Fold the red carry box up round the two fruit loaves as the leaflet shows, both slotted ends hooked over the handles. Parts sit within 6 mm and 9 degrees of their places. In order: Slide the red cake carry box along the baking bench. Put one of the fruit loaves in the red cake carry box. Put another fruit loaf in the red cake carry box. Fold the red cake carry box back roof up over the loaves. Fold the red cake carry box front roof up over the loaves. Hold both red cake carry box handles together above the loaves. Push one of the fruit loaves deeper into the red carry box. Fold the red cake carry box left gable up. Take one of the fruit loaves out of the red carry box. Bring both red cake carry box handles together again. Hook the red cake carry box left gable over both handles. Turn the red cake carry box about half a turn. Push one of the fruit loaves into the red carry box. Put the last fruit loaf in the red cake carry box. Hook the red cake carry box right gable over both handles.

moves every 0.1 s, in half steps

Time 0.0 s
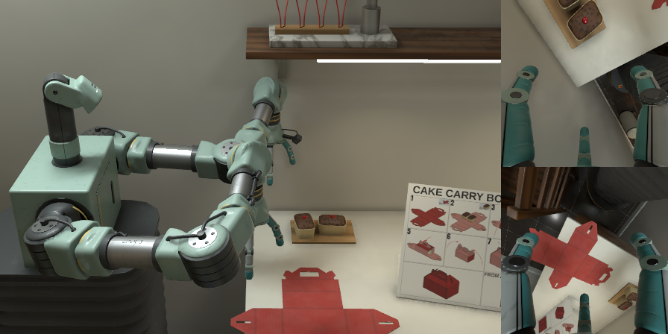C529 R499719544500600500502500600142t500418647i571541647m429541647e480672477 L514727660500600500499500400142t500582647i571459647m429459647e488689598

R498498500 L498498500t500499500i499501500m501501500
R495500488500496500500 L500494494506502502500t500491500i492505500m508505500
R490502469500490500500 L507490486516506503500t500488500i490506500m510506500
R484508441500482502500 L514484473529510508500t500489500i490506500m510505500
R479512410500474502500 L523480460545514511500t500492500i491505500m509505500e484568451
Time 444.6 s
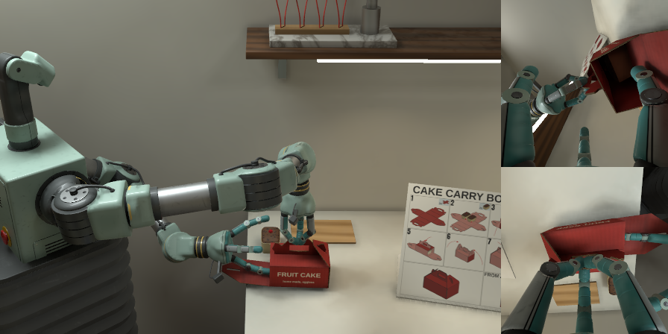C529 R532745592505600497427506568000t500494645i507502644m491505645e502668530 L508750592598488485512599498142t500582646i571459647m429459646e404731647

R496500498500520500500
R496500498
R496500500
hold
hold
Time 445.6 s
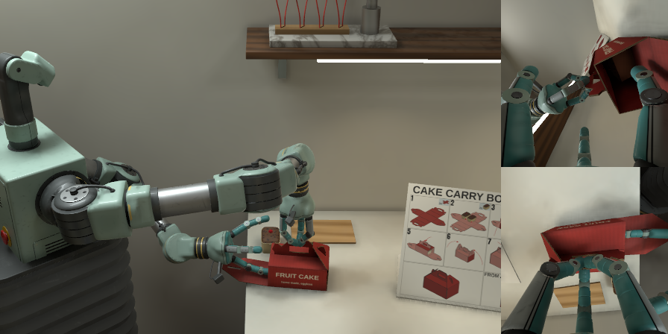C529 R532746592506600496431507572000t500494645i507502644m491505645e502669530 L508750591598486484514599498142t500582646i571459647m429459646e404731646

R492494497497492486500 L511502487499506486500
R492494497497490484500 L519500487499504488500
R492494499497490482500 L527498492
R492496499499490486500 L533496494
R492496499499492488500 L534496497
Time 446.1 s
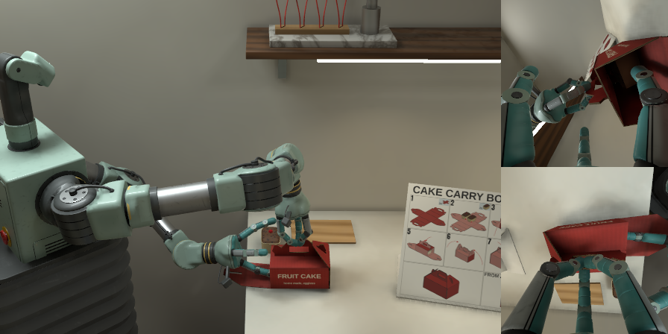C529 R531746591517598496427516567000t500494645i507502644m491505645e502667529 L514751589596479482520598497142t500582646i571459647m429459646e407732640

L534494497
L534494499e529482468
L528494498
L522496498
hold
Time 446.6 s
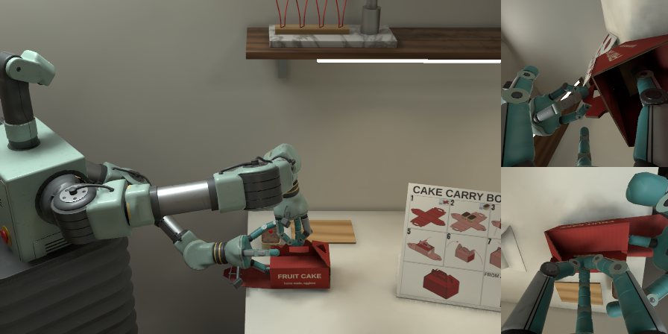C529 R531746591519598496427517566000t500494645i507502644m491505645e502666528 L520751589596479482520598497142t500582646i571459647m429459646e411730635

L504496500
hold
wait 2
L500496500
L504496500500502500500
L508496501
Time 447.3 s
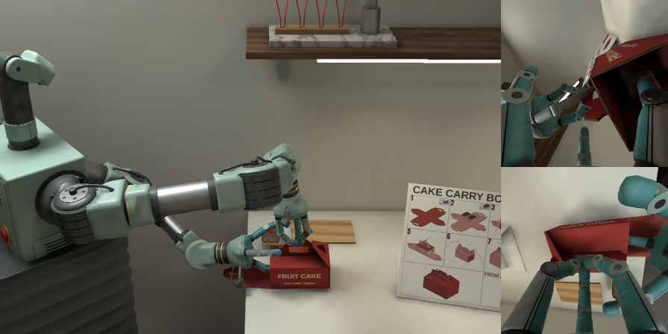C529 R531746591519598496427517566000t500494645i507502644m491505645e502666528 L522751589596480482520598497142t500582646i571459647m429459646e412729633

L512496501500504498500
L512496503
L510496503
L508496503
L508496503
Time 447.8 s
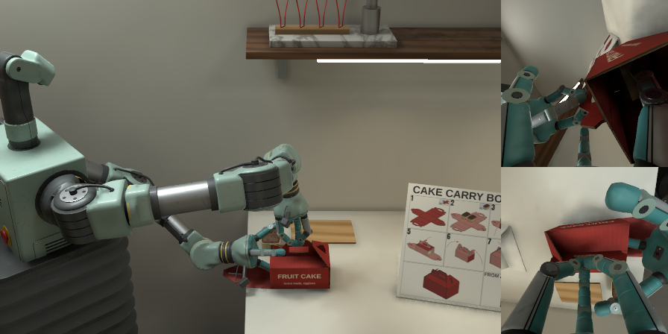C529 R531746591519598496427517566000t500494645i507502644m491505645e502666528 L524751589596479480521598496142t500582646i571459647m429459646e414728631

L508496503
L508494505
L508494505
L506494504
L506496502
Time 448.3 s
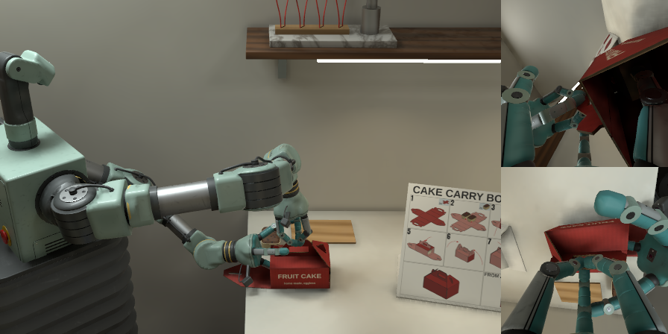C529 R531746591519598496427517566000t500494645i507502644m491505645e502666528 L527750590596479480521598496142t500582646i571459647m429459646e415727629

Lt500500501
L500496500
hold
hold
hold
L484496501t500500499
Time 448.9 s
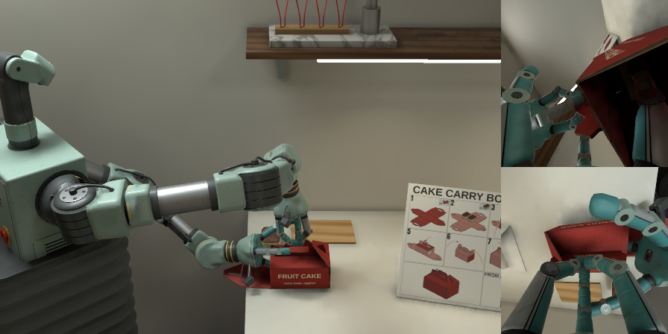C529 R531746591519598496427517566000t500494645i507502644m491505645e502666528 L528750590596479480521598496142t500582647i571459647m429459646e416727628

L472496502500498500500
L452496504
L435496505500498502500
L425496506502498502500
L421494506502496502500e457512559
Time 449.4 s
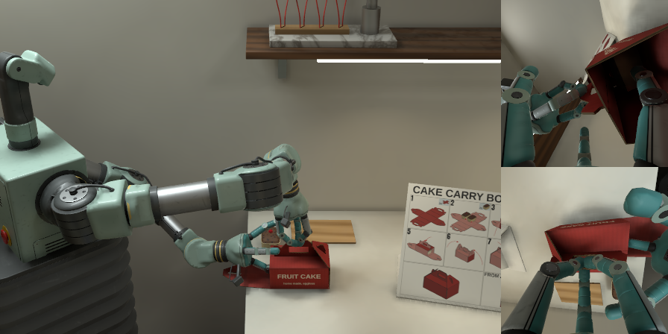C529 R531746591519598496427517566000t500494645i507502644m491505645e502666528 L520751591596480481519598497142t500582646i571459647m429459646e410730637

L421492506502496504500
L419490508500494506500
L419490512495494510500
L421490514487492513500
L440496522473494516500
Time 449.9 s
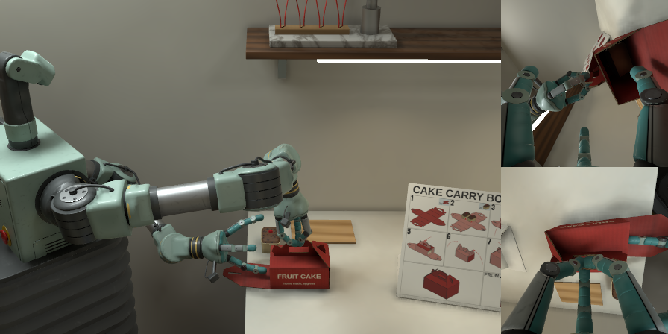C529 R531746591519598496427517566000t500494645i507502644m491505645e502666528 L503750593598486485514599496142t500582646i571459647m429459646e399733649

L462504525457494517500e462518519
L482510531445496516500e471518508
R496496500 L494512530439496515500e476518502
L500516532439496515500e476518502
L502514530437496515500e472526496
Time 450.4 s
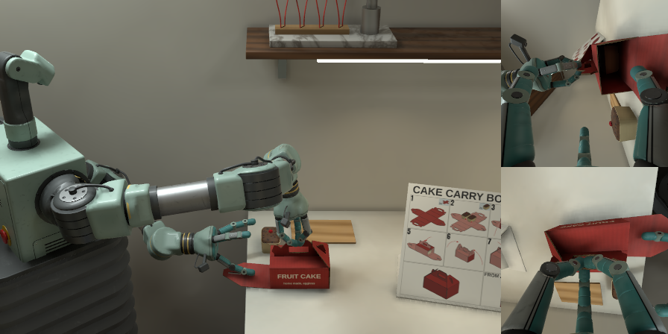C529 R531746591519598496427517566000t500494645i507502644m491505645e502666528 L499752599600494492502592461142t500582646i571459647m429459646e392737652

L500514532437496515500e463536489
L500514532437498515500e455544483
L500514532439498515500e452546476
L500514530441498516500e456544473
L500512528449498512500e464538473
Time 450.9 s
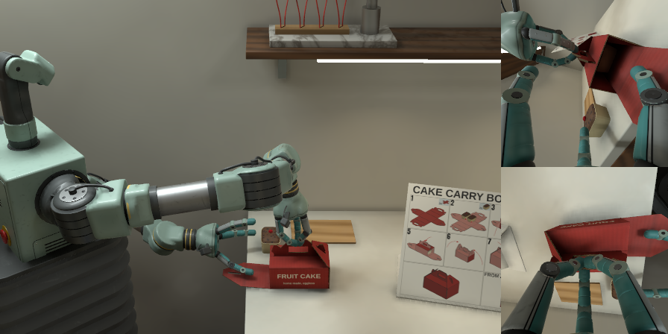C529 R531746591519598496427517566000t500494645i507502644m491505645e502666528 L500756605600503495494566425142t500582646i571459647m429459646e383745648

L498508522459498509500e474530476
L499504514473498506500
hold
hold
hold
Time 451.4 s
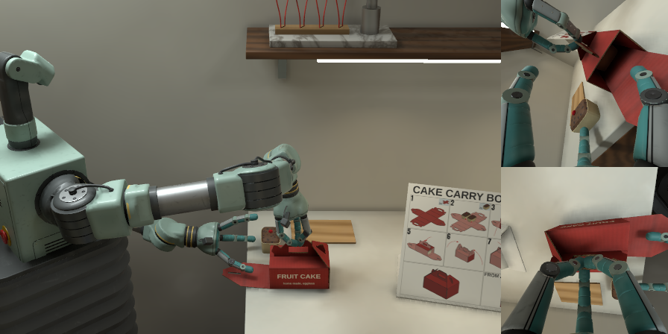C529 R531746591519598496427517566000t500494645i507502644m491505645e502666528 L500758608600507495492550414142t500582646i571459647m429459646e380749645

hold
L497498516t500495500i497502500m504503500e494504498
L497500534t500488500i490506500m511506500e486506499
L497502560500498500500t500488500m510506500e483502511
L496504578500496500500t500490500i491505500m509505500e482496521
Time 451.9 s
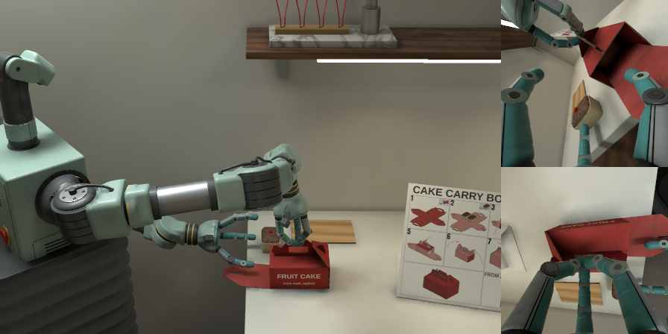C529 R531746591519598496427517566000t500494645i507502644m491505645e502666528 L500758613600507495492550414127t500571647i562464647m438464647e378750646

L497506590500494500500t500502501i499501501m502501501e480496521
L501504590t500498502i493504502m507504502e487496515
L517504571t500501499i498501499m502501499e506496502
L535502545500498498500t500498499i499500499m501501499e529494490
L549502520t500498499i501500499
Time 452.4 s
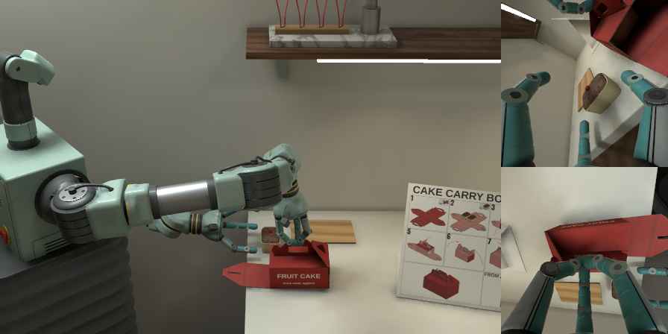C529 R531746591519598496427517566000t500494645i507502644m491505645e502666528 L502760628600507498494550413116t500568647i556467648m444468647e376749648

L554502506t500494500i495503500m506503500
L546502498t500498500i500500499m499500500
L536500497t500496500i495503500m505503500
L520498498t500501500i503499500m497498500
L508496499i502499500
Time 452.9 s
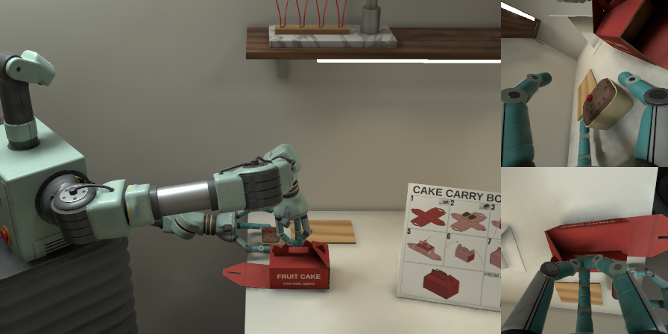C529 R531746591519598496427517566000t500494645i507502644m491505645e502666528 L512761629600507498495550413110t500564647i554469647m446469647e384748643

hold
hold
hold
L500498500t500496500i496502500m503502500
L502502502500502500500
L502504502
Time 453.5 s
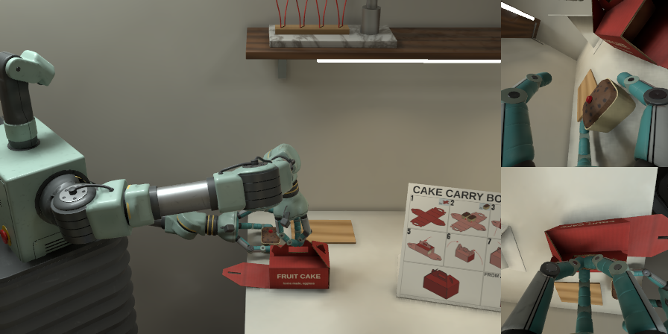C529 R531746591519598496427517566000t500494645i507502644m491505645e502666528 L513762629600507498495550413108t500562647i554469647m446469647e385748642

L502504502t500498500i498501500m502501500
L500502502500502500500t500498500i497502500m503502500
Lt500502500i499500500m501500500
Lt500498500i495503500m504503500
Lt500500499i501499500m499500500
Lt500499500
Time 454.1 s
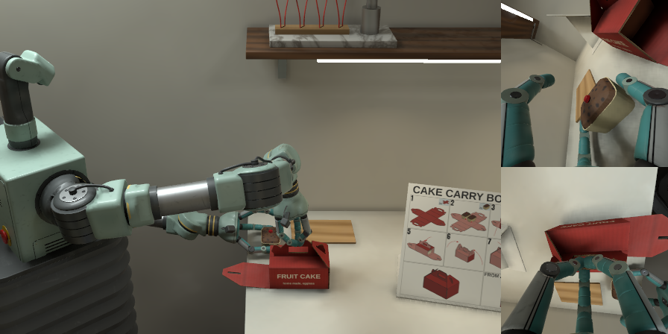C529 R531746591519598496427517566000t500494645i507502644m491505645e502666528 L514763629600507497494550413102t500560647i551471647m448470647e385749641

Lt500501500
Lt500495500i497502500m504502500
Li494504500m508505500
Lt500495500i496502500
Lt500497500i496502500m504502500
Li496502500m503502500
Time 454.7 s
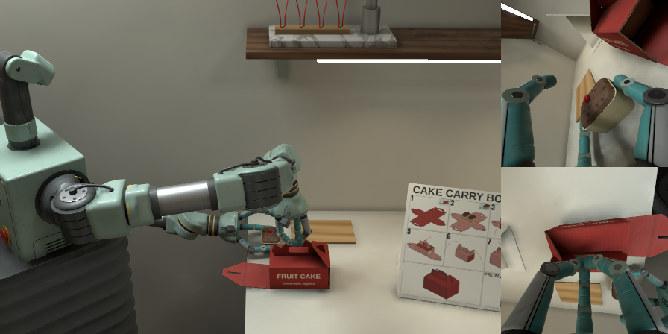C529 R531746591519598496427517566000t500494645i507502644m491505645e502666528 L514763629600507497494550413095t500557647i547472647m453473647e385749641

hold
Lt500496500
Lt500495500
Lt500495500
Lt500498500i497502500
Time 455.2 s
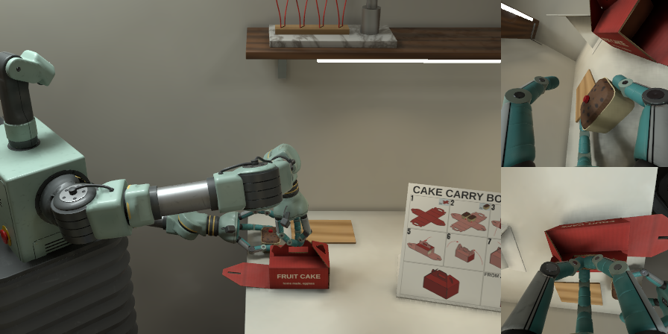C529 R531746591519598496427517566000t500494645i507502644m491505645e502666528 L514763629600507497494550413091t500555647i544474647m453473647e385749641

Lt500496500i495503499m505503499
hold
Lt500495500i496502500m506503500
Li497502500m505504500
Lt500494500m505504500
